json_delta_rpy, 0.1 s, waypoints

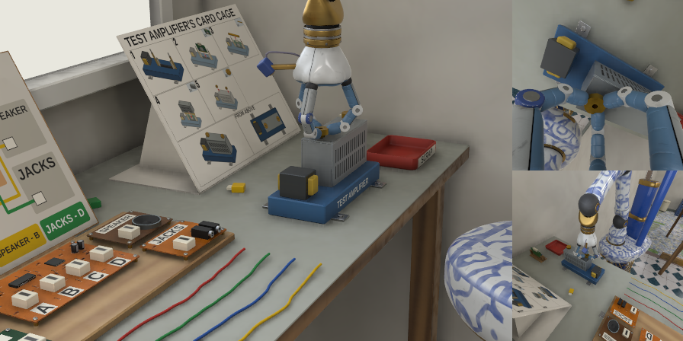R 452 124 113, 1 -1 -100, 31 -95 1, 18, tips 0 -21 132, 12 9 132, -13 8 131. Camera -462 1105 503, 70 -64 -32, -68 -73 -2

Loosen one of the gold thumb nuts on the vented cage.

{"arm": {"position": {"x": 1.0, "y": 1.4, "z": 0.8}, "rotation": {"roll": 0.0, "pitch": 0.0, "yaw": 31.0}, "grip": 0.03, "thumb": {"thumb_x": 0.0, "thumb_y": 7.6, "thumb_z": -4.3}, "index": {"index_x": -9.0, "index_y": -6.8, "index_z": -7.3}, "middle": {"middle_x": 8.6, "middle_y": -5.3, "middle_z": -6.1}}}
